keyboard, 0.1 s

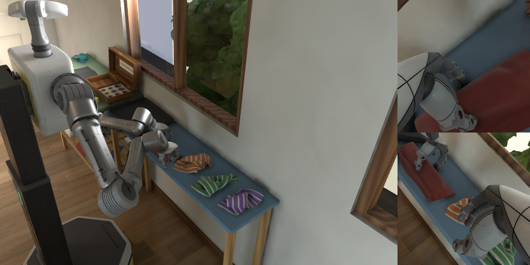R -114 1035 1283, 1 100 3, 50 -3 86, 34, tips 15 26 134, 26 75 136, 7 76 135, -11 44 71. L -159 1119 1545, 0 100 1, -78 1 -62, 63, tips 12 -12 134, 26 -91 135, 7 -91 135, -11 -44 72. Base. Camera 1137, 1 56 83, 100 -3 0

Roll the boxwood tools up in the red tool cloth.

R> x1 L> x8 thumb 1 -2 0 index 0 3 0 middle 0 3 0
